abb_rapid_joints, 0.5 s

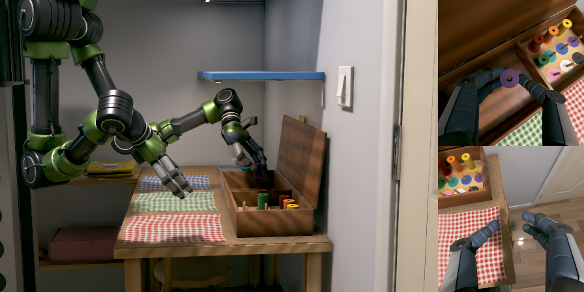R joints 49 -13 136 61 -115 63, 394 -359 145, 61 -4 -79, -8 -100 -1, 38, tips 0 -29 146, 12 27 146, -12 27 147. L joints -9 17 98 53 -99 64, 614 11 124, 49 -37 -79, -60 -80 0, 21, tips 0 19 145, 12 -20 147, -12 -20 147. Torso joints 578. Base. Camera 383 -1587 410, 7 99 -14, 100 -8 -1
T_ROB_R: MoveAbsJ [49.4,-12.9,135.9,61.1,-115.4,63.2], vmax, fine, tool0;
T_ROB_R: g_MoveTo 38.2;
T_ROB_R: Set_thumb [0.0,-28.6,145.8];
T_ROB_R: Set_index [11.5,26.6,146.4];
T_ROB_R: Set_middle [-11.5,27.0,146.9];
T_ROB_L: MoveAbsJ [-8.7,16.6,98.3,52.8,-98.7,64.2], vmax, fine, tool0;
T_ROB_L: g_MoveTo 21.4;
T_ROB_L: Set_thumb [0.0,18.7,145.5];
T_ROB_L: Set_index [11.5,-19.5,146.7];
T_ROB_L: Set_middle [-11.5,-20.1,146.9];
Set_torso [578.3];
Set_base [0.0,0.0,0.0];

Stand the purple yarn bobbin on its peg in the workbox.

T_ROB_R: MoveAbsJ [49.5,-12.9,135.9,61.1,-115.4,63.2], vmax, fine, tool0;
T_ROB_R: Set_index [11.5,27.2,146.3];
T_ROB_R: Set_middle [-11.5,27.5,146.9];
T_ROB_L: MoveAbsJ [-20.8,27.0,82.5,53.0,-98.3,57.9], vmax, fine, tool0;
T_ROB_L: g_MoveTo 6.8;
T_ROB_L: Set_thumb [0.0,7.4,141.5];
T_ROB_L: Set_index [11.5,-9.7,143.3];
T_ROB_L: Set_middle [-11.5,-11.5,144.3];
Set_base [0.0,0.1,0.0];
